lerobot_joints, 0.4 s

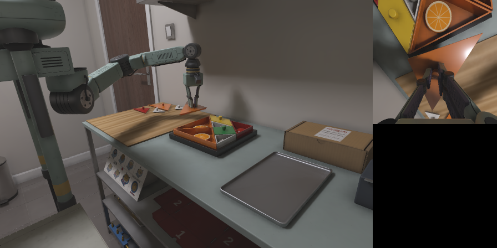R joints -38 103 82 96 77 99 55, 732 -91 110, -1 4 -100, -91 41 3, 14. Torso joints 620. Base. Camera 29 -857 369, 61 72 -33, 75 -66 -6
{"j1.pos": -38.0, "j2.pos": 103.3, "j3.pos": 81.8, "j4.pos": 95.7, "j5.pos": 76.8, "j6.pos": 99.1, "j7.pos": 55.2, "grip.pos": 11, "t1.pos": 619.5, "forward.pos": 0.0, "left.pos": 0.0, "turn_left.pos": 0.0}

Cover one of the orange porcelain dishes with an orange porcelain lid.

{"j1.pos": -28.1, "j2.pos": 102.5, "j3.pos": 80.6, "j4.pos": 100.3, "j5.pos": 76.0, "j6.pos": 100.5, "j7.pos": 72.5, "grip.pos": 0, "t1.pos": 619.5, "forward.pos": 0.0, "left.pos": 0.0, "turn_left.pos": 0.0}
